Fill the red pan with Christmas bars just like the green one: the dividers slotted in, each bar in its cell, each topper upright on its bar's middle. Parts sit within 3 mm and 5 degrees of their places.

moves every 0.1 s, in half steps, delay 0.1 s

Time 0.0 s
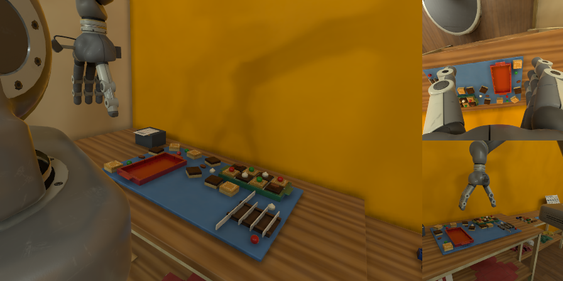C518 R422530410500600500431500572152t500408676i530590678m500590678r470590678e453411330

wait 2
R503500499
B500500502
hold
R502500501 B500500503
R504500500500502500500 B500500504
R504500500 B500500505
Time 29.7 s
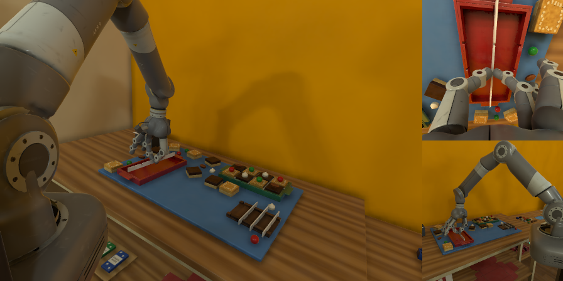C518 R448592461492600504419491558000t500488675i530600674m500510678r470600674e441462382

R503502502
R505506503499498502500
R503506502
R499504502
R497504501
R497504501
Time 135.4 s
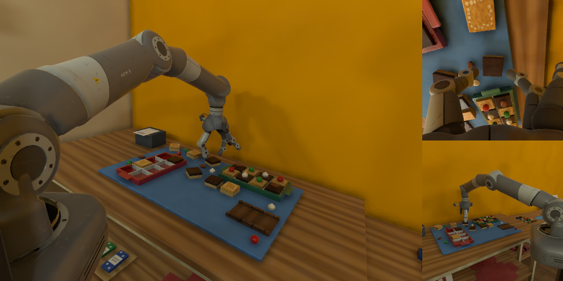C518 R508590484503600502580497560059t500458676i530625657m500540678r470623659e457498400

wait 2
R502508501
R504514500
R504518500
R502518501
R500514500
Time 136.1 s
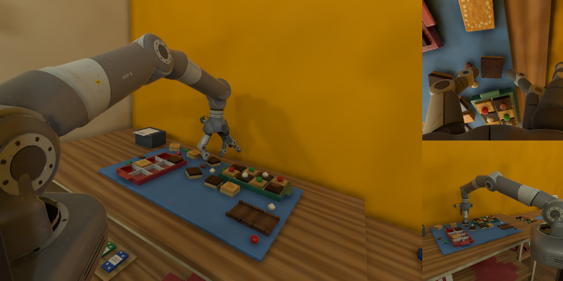C518 R509594484503600502580497560059t500458676i530625657m500540678r470623659e457500401

R500510500
R500506500
R500504500
hold
hold
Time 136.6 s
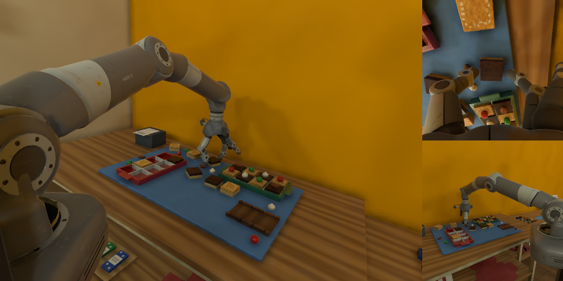C518 R509596484503600502580497560059t500458676i530625657m500540678r470623659e458501401

Rt500504500m500496500r500502498
Rt500505500m500495500
Rt500505500m500495500
Rt500505500m500495500
Rt500505500m500495500
Rt500502499i500499501m500497499r500502498
Rt500502499i500494505m500495499r500499501
Rt500504499i500493506m500494498r500498502
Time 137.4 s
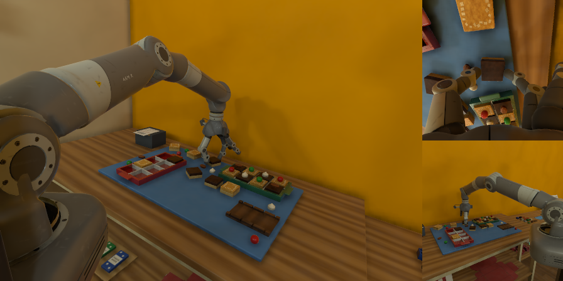C518 R509596484503600502580496560048t500463676i530623658m500534678r470621660e458501401

Ri500492506m500494499r500497502
Ri500492506m500495499r500497502
hold
R498496499i500495504r500495504
R497482498r500494504
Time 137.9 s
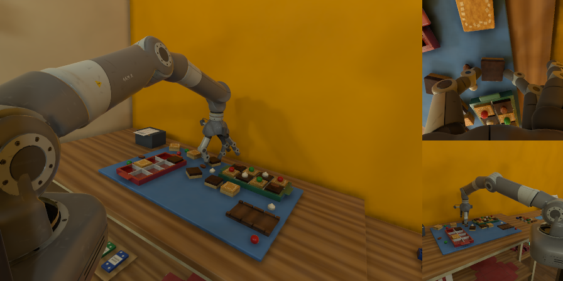C518 R509596484503600502580497560047t500464676i530613666m500534678r470617663e457501401

R493464496500498500500
R474454485500494500500
R451452473500492500500r500499501
R425462458500490500500
R411476450498488499500e426416468
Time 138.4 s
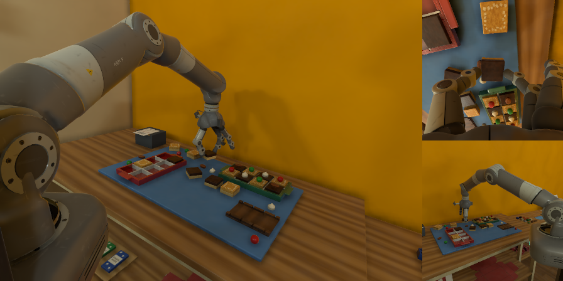C518 R498585478503600503576496565047t500464676i530611668m500534678r470612667e448484396

R404488446498486499500e427426466
R402494445497484501500e435434461
R405498444497484501500
R407500445497486501500
R405502444497486501500
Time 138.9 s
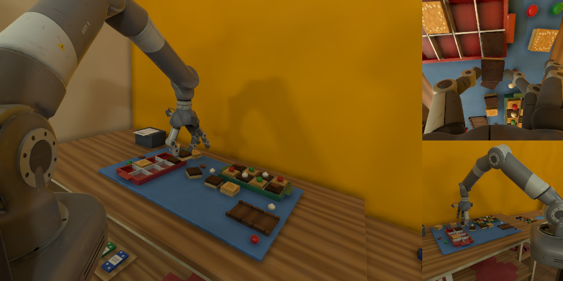C518 R471583463503600503566496575047t500464676i530611668m500534678r470611668e430465385

R408502448500488500500
R420506455500490500500
R435510464497492501500
R458516476497496501500
R477518487
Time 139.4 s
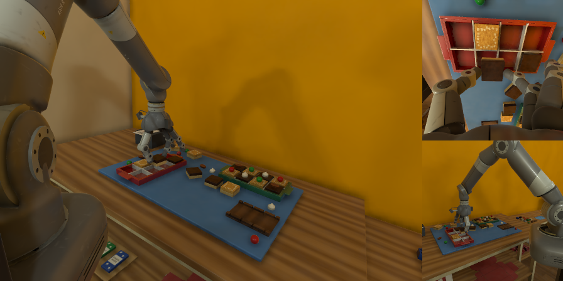C518 R452586452503600503559496580047t500464676i530611668m500534678r470611668e421457376

R491512495499498502500
R498504499
R500500500
hold
R500500500
hold
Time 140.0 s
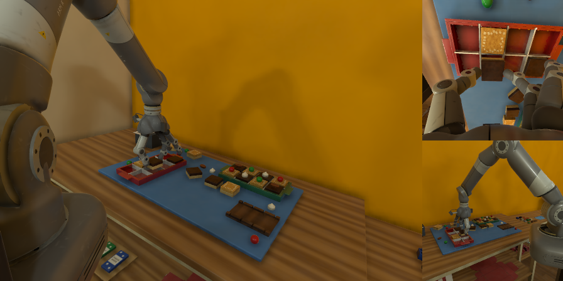C518 R450588451502600503559497581047t500464676i530611668m500534678r470611668e421458377

hold
R500508500
R499514497501502498500
R499514497
R500512500
R500514500
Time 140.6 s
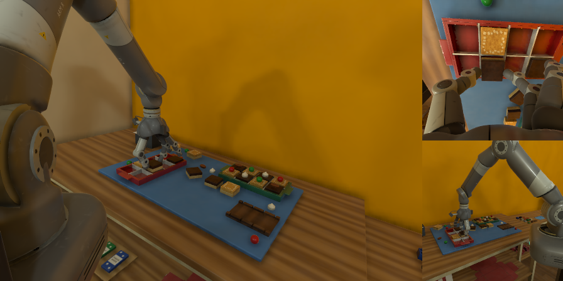C518 R450591451503600503559496580047t500464676i530611668m500534678r470611668e421459378

R500514500
R500510500
R500506500
hold
R500502500
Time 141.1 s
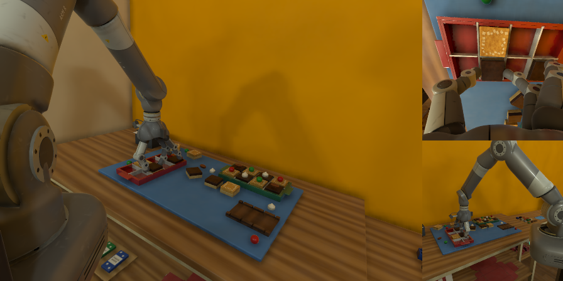C518 R450593451503600503559496580047t500464676i530611668m500534678r470611668e421460379

hold
hold
hold
Rt500501500m500497500
Rt500501500m500499500
Rt500498500m500501500
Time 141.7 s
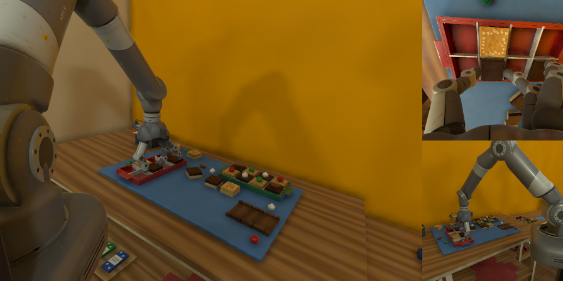C518 R450594451503600503559496580048t500463676i530611668m500534678r470611668e421460379

Rt500497500m500503500
Rt500497500m500503500
Ri500502498r500502498
Ri500508494m500502500r500508494
Rt500499500i500510492r500510492
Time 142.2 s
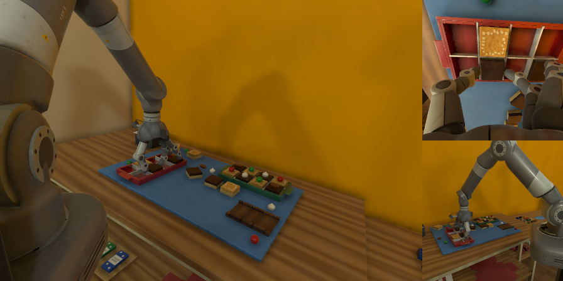C518 R450593451503600503559496580054t500461676i530613666m500537678r470613666e421460379

Ri500510492r500510492
Ri500507495r500507495
hold
Ri500502498r500502498
hold
R502490501t500498500m500502500
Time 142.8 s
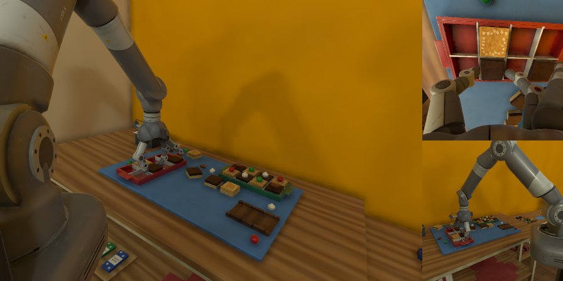C518 R450593451503600503559496580055t500460676i530624658m500538678r470624657e421460379

R503474504
R516466520501502503500t500498500
R535470547503504504500
R554482572504504505500
R564490586505506507500
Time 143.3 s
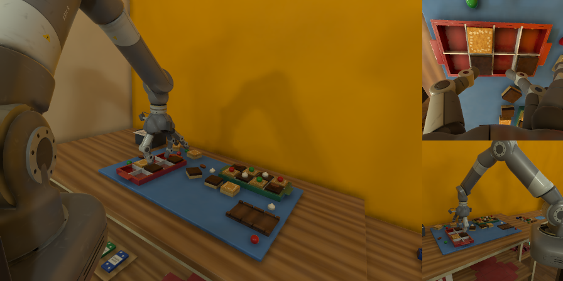C518 R457586461501600505561496579058t500458676i530624657m500540678r470624657e426462382

R570494592507508508500
R572498596509508509500
R571502595509508509500
R570504592509508509500
R565506585508506507500
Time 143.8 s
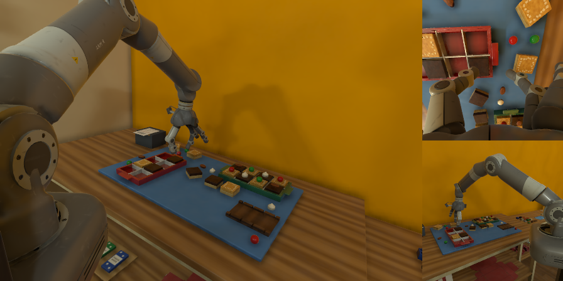C518 R477586487493599510567498574058t500458676i530624657m500540678r470624657e443482396

R556508575507504504500
R543512558507504504500
R527520538
R514520519
R504512509
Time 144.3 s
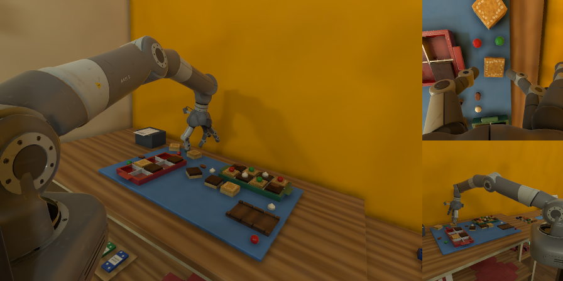C518 R487590500490599513569497572058t500458676i530624657m500540678r470624657e455503402

hold
R500502500
hold
hold
hold
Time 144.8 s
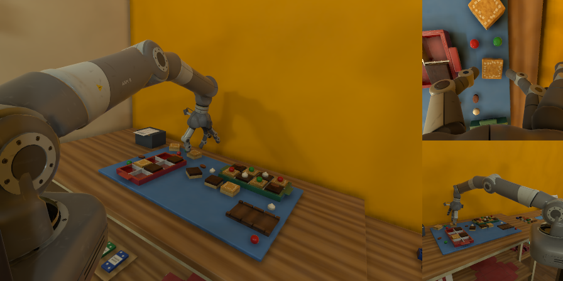C518 R487590501490599514569497572058t500458676i530624657m500540678r470624657e455503402

hold
R503506499
R503514499
R503518499
R502518501
R500514500502502501500
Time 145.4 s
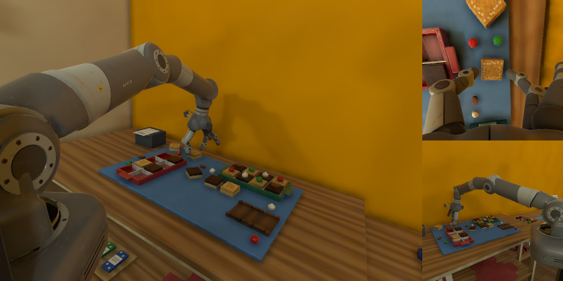C518 R487594501490599514569497572058t500458676i530624657m500540678r470624657e455505403

R500510500
R500504500500500500500
R500504500
hold
hold
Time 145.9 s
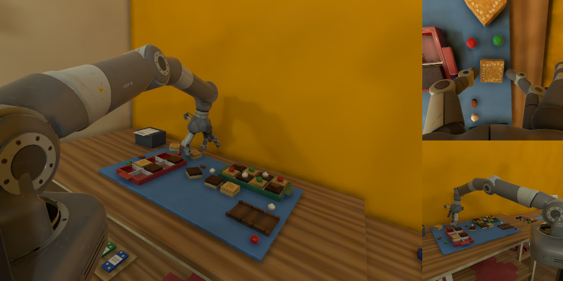C518 R488596501490598514570497572058t500458676i530624657m500540678r470624657e455505403

hold
Rt500505500m500495500
hold
Rt500505500m500495500
Rt500505500m500495500
Rt500501500m500499500
Rt500502500i500497503m500495499r500497503
Rt500502499i500495504r500495504
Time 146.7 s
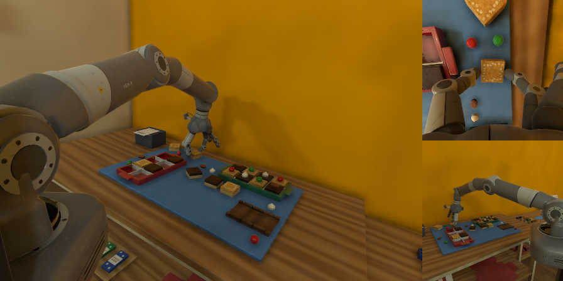C518 R487596501490598514570497572050t500463676i530624657m500535678r470624657e455505403

Rt500503499i500494505m500494498r500494505
Ri500493506m500495499r500493506
hold
Ri500493505r500493505
R498488499
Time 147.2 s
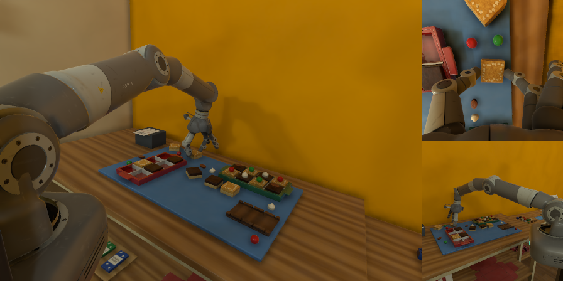C518 R487596501490598514570497572049t500463676i530615665m500535678r470615665e455505403

R497466498500498500500
R481450489500496500500
R453444474500494500500
R427456459500490500500i500499501r500499501
R408474448498488499500e430410470
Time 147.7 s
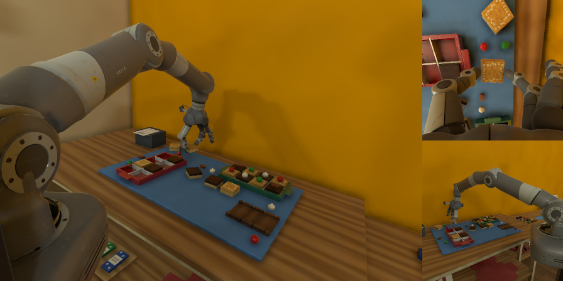C518 R478584495489598515566496575049t500463676i530611667m500535678r470611667e448488399

R404494446498488499500e430426470
R412504453498490499500
R432510462497492501500
R458518476
R482520487
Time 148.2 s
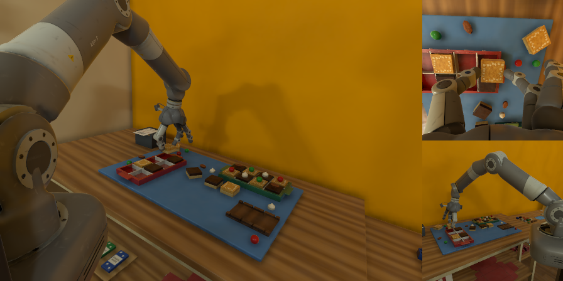C518 R457586484488598513560496580049t500463676i530610668m500535678r470610668e434474392

R493512496
R498504499
hold
hold
hold
hold
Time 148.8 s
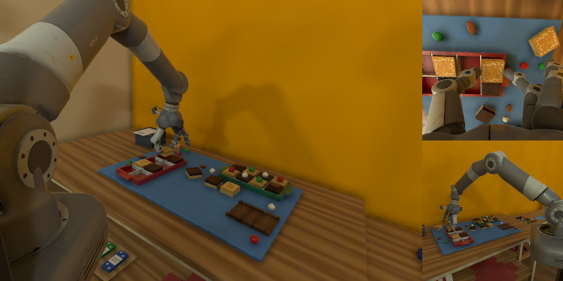C518 R456588483488598512560497580049t500463676i530610668m500535678r470610668e434475392

hold
R499506502
R497512501
R498514499
R500512500
R500512500503500499500
R500512500
